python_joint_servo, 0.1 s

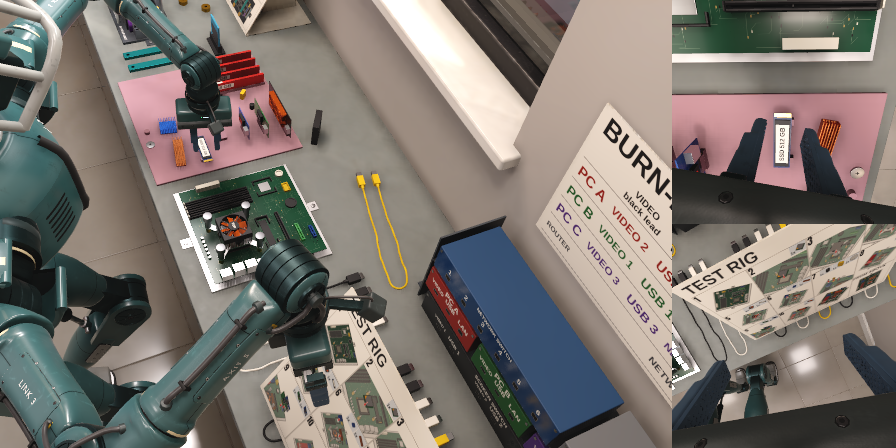R joints 121 65 -86 88 98 -113 27, 446 -402 362, 17 -1 -98, -4 -100 0, 110. L joints 100 62 -112 118 88 -76 -38, 393 264 63, 0 0 -100, -100 7 0, 35. Torso joints 316. Base. Camera 296 -757 1170, 23 55 -80, 96 -25 11
right.servo_j([2.116, 1.129, -1.505, 1.540, 1.718, -1.977, 0.478])
right.gripper.move(0.110)
left.servo_j([1.743, 1.079, -1.960, 2.061, 1.529, -1.320, -0.666])
left.gripper.move(0.035)
torso.move(0.316)
base.move(0.000, 0.000, 0.000)

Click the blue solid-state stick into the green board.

right.servo_j([2.109, 1.135, -1.508, 1.548, 1.716, -1.968, 0.479])
left.servo_j([1.696, 1.160, -1.967, 2.039, 1.486, -1.295, -0.573])
torso.move(0.319)
